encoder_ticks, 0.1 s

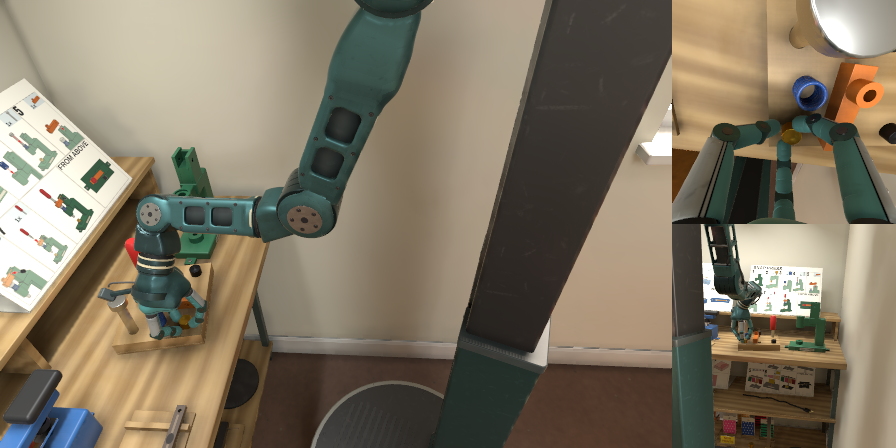R joints -15 14 74 36 -81 97, 439 150 870, 1 -7 -100, 6 -100 7, 21, tips 0 -14 150, 18 10 151, -19 11 152. Torso joints 841. Base. Camera -69 479 1543, 33 -69 -65, -91 -41 -4
1881,2202,2888,2455,1124,3154,21,0,-14,150,18,10,151,-19,11,152,841,0,0,2048

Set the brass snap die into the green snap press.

1880,2202,2888,2455,1124,3154,4,0,-11,148,6,4,146,-7,3,146,841,0,0,2048
